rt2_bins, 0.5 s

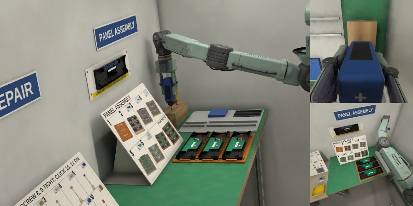R 874 -65 162, 0 0 -100, 100 10 0, 42. Base. Camera -59 1842 694, 45 -85 -27, -89 -44 -13

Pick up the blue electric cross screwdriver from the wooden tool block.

0 128 128 137 128 128 128 187 128 128 128
